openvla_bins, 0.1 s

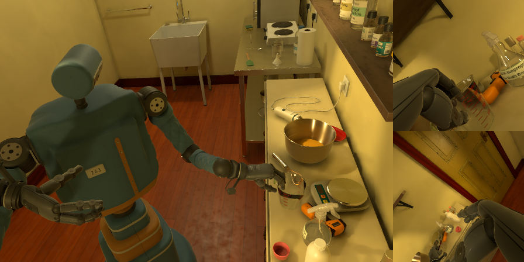R -263 136 670, 77 -28 57, 58 67 -46, 96, tips 17 -13 122, 29 106 124, 6 107 125, -18 107 121. L 302 210 1040, 68 62 38, -73 53 44, 16, tips 17 -30 124, 25 -62 125, 6 -62 125, -13 -40 67. Camera 885, -13 -81 -57

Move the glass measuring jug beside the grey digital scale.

128 128 128 128 128 128 255 128 128 128 128 128 128 128 128 128 128 128 128 128 128 128 128 128 128 16 128 127 128 128 129 128 128 129 128 128 128 128
